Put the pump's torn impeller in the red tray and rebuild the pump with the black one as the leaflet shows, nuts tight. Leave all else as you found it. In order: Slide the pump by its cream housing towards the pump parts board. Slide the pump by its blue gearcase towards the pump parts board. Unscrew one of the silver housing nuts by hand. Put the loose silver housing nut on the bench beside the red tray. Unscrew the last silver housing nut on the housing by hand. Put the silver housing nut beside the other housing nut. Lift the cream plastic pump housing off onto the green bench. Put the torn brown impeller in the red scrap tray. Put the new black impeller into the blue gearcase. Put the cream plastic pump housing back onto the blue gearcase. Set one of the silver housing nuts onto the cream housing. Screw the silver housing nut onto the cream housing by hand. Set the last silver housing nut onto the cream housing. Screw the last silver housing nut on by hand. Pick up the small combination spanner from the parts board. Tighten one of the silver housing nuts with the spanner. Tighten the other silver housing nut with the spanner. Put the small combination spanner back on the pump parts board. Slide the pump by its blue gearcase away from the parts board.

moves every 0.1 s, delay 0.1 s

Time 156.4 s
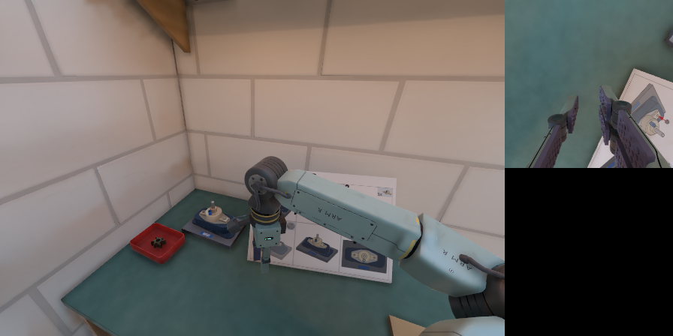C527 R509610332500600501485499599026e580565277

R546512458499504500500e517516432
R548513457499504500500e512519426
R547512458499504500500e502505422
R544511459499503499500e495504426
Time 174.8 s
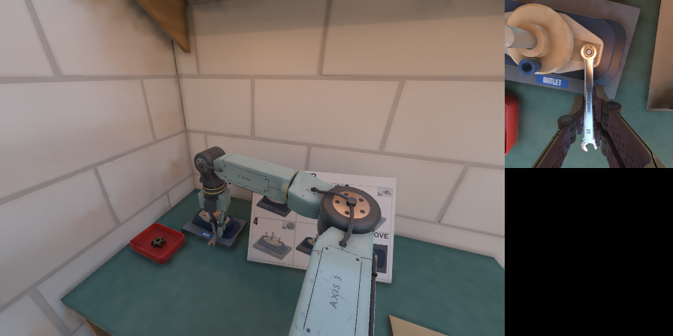C527 R469618372501600498595499468010e541562319

R485500507500529501500
R487500508501528501500
R488500509501526501500
R490500509501523501500
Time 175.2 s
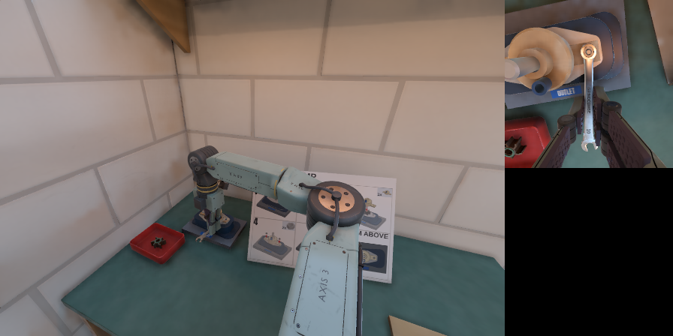C527 R464618374500600498580499441010e537561321

R491500509501521501500
R492500508501519501500
R493500508501517501500
R495500506501512501500
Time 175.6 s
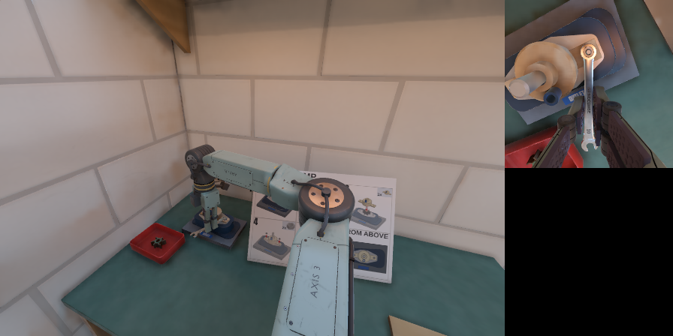C527 R462618377500600498562498422010e532560322

hold
hold
hold
R501500499501495501500
R503500496501488501500
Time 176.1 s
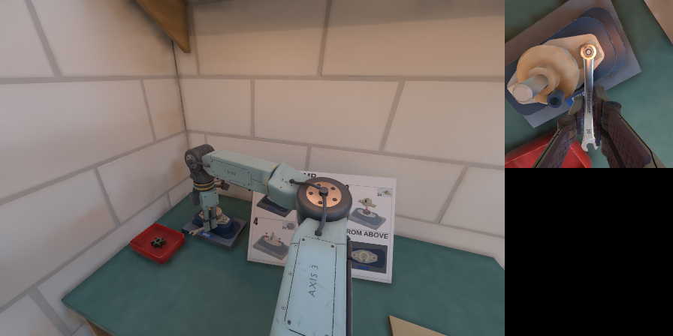C527 R461618377500600498560498420010e533560322

R503499495501489501500
R502497498500494501500
R500491499
R500485500
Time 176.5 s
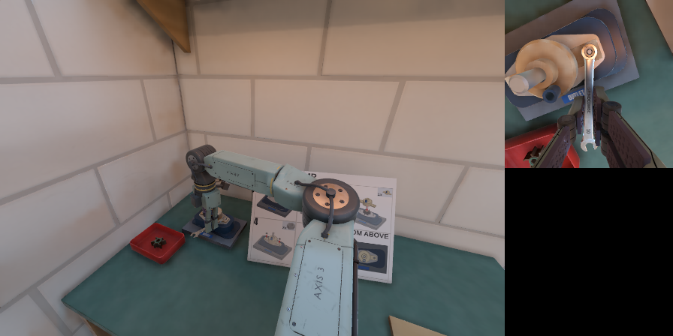C527 R462617376499600499569500428010e535559321

R500483500
R500482500
R500482500
R499482500500499500500
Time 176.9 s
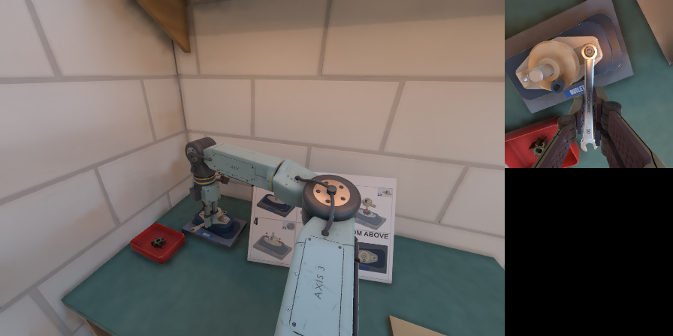C527 R462610376499600499569500428010e534556320

R494478502500493500500
R488475505500485499500
R478481508500473499500
R471494510500465500500
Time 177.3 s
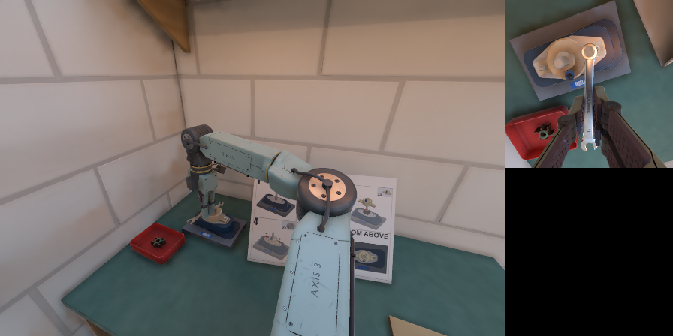C527 R460602377499600499577500436010e530553321

R473512510500467500500
R480526508500476500500
R489531504501486500500
R496529501
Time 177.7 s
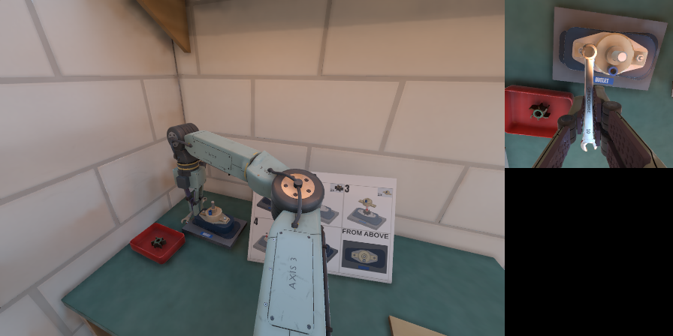C527 R450605380500600498597499474010e519558326

R500521500
R501514500
R501508500
hold
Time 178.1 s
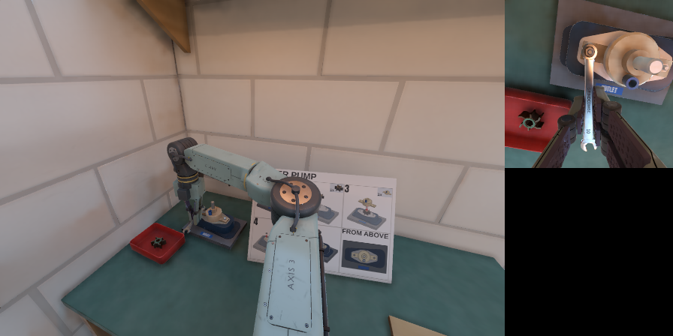C527 R449615381500600499598500479010e521562327

hold
hold
R500501500
R500504500
R500505500
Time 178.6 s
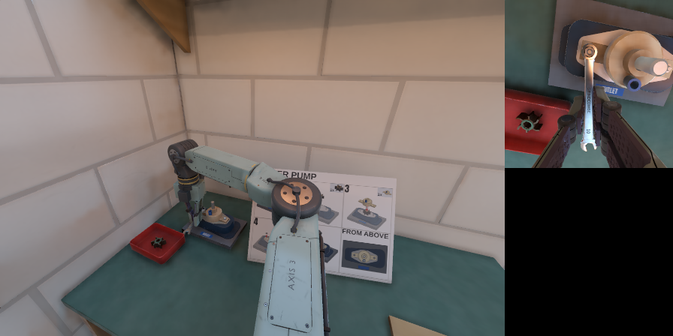C527 R449616381500600499598500479010e521562327

R500504500
R500502500
hold
R500501500
R500502500
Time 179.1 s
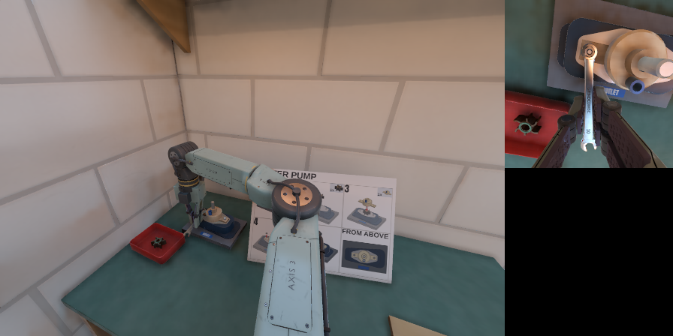C527 R449617381500600499598500479010e521563327

R500502500
R500502500
hold
hold
